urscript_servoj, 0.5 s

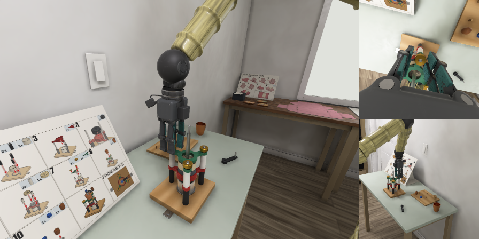R joints 120 23 26 95 -53 -43 73, 791 -211 170, 0 1 -100, -55 -83 -1, 35. Torso joints 751. Base. Camera 769 244 423, 0 -94 -35, -100 -1 3
servoj([2.1030, 0.3959, 0.4498, 1.6604, -0.9334, -0.7470, 1.2689])
rq_move(174)
set_torso([0.751])
set_base([0.000, 0.000, 0.0000])

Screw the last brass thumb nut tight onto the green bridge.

servoj([2.0251, 0.5112, 0.6147, 1.6593, -1.1298, -0.8684, 0.3309])
set_torso([0.752])
